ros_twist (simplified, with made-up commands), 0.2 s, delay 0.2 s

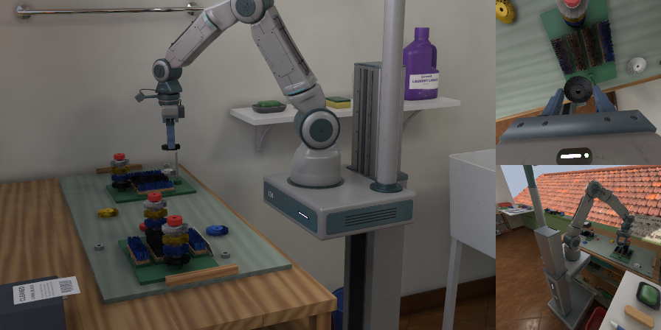R 396 -308 1050, 0 0 -100, -24 -97 0, 57. Base. Camera 896 1451 1465, -38 -89 -26, -92 40 -2

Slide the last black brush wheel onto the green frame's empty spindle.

twist: {linear: {x: 0.008, y: -0.036, z: -0.022}, angular: {x: -0.01, y: 0.01, z: -0.02}}
gripper: {position: 0.047}
cmd_vel: {linear: {x: 0.000, y: 0.000}, angular: {z: 0.00}}
